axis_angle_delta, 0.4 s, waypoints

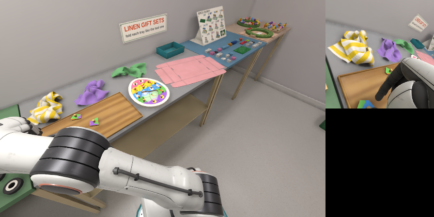R 456 572 65, 6 -4 -100, 84 -54 7, 6, tips 22 47 176, 22 87 178, 9 61 105, -14 57 93, -30 56 85. Base. Camera 16 135 583, 64 -21 -73, -31 -95 0

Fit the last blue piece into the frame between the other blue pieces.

position: -0.2 0.6 -0.6; rotation: 0.78 0.54 -0.32 0.9; gripper: 0.6; thumb: -0.1 0.0 0.0; index: 0.0 0.0 0.0; middle: 0.0 0.0 0.0; ring: 0.0 0.0 0.0; little: 0.0 0.0 0.0
base: 0.0 0.0 0.0
